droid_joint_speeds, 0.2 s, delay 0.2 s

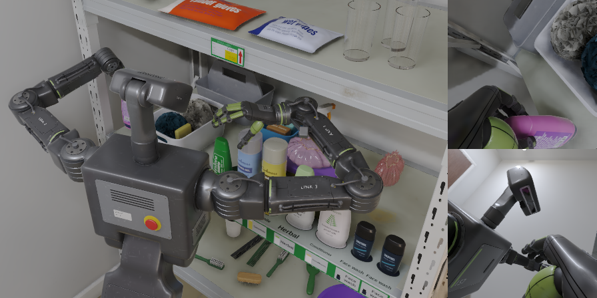R joints 103 75 -85 121 5 74 104, 229 -145 308, -37 67 -64, -32 55 77, 93, tips 15 -7 125, 21 101 126, 4 101 126, -12 100 122, -27 101 104. L joints 101 66 -84 100 74 -73 13, 538 359 174, 8 25 -96, -95 31 0, 24, tips 17 -28 124, 21 -68 126, 4 -67 125, -12 -62 121, -28 -63 109. Torso joints 451. Base. Camera -838 -528 1065, 76 29 -58, 35 -94 -1

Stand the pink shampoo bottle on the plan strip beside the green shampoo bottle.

[0.00, 0.00, 0.00, 0.00, 0.00, 0.00, 0.00, 0.04, 0.000, 0.000, 0.000, 0.000, 0.000, 0.000, 0.000, 0.000, 0.000, 0.000, 0.000, 0.000, 0.000, 0.000, 0.000, 0.05, 0.02, 0.06, -0.05, 0.15, -0.04, -0.21, 0.91, 0.000, 0.000, 0.000, 0.000, 0.000, 0.000, 0.000, 0.000, 0.000, 0.000, 0.000, 0.000, 0.000, 0.000, 0.000, 0.000, 0.000, 0.000, 0.00]
